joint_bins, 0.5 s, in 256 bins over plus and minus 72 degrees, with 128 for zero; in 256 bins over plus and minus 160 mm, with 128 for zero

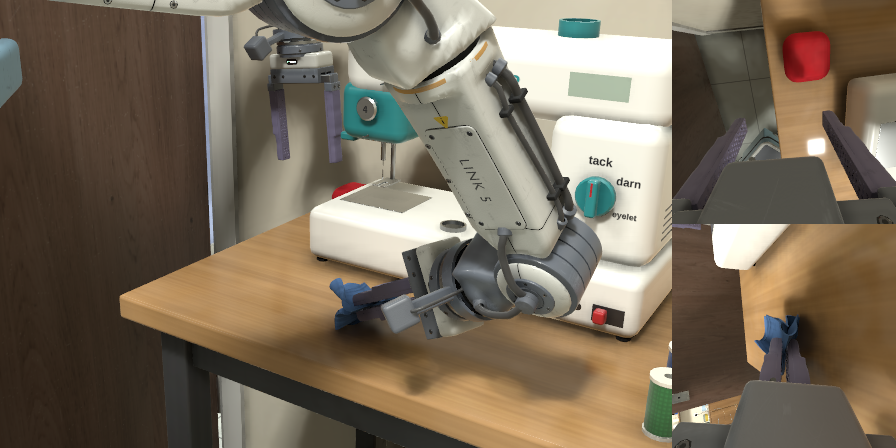R joints -13 86 61 64 73 -56, 692 126 793, -39 79 -48, 21 -43 -88, 4. L joints 42 60 76 9 45 -4, 693 515 851, 7 -9 -99, 70 -71 11, 80. Torso joints 744. Camera 515 -621 1148, 18 93 -33, 98 -19 1

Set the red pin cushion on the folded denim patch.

131 132 121 125 131 129 4 121 146 92 119 145 142 255 128
